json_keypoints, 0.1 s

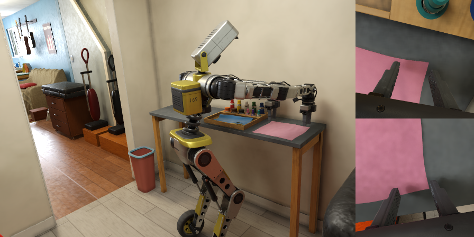R 615 -220 33, -3 -1 -100, 95 32 -3, 50. L 544 -9 33, -3 -1 -100, 95 32 -3, 49. Base. Camera -697 -1297 598, 38 88 -29, 90 -42 -9
{"right": {"points": [619.1, -218.6, 152.9, 582.3, -230.9, 34.1, 648.4, -208.4, 31.8]}, "left": {"points": [547.5, -7.7, 152.5, 576.8, 2.0, 31.5, 511.4, -19.9, 33.6]}, "base": [0.0, 0.0, 0.000]}

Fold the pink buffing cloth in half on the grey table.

{"right": {"points": [619.6, -218.8, 138.7, 583.5, -231.3, 19.7, 649.6, -208.8, 17.8]}, "left": {"points": [547.2, -8.2, 138.8, 577.1, 1.5, 18.0, 511.7, -20.5, 19.8]}, "base": [-0.1, 0.0, 0.000]}
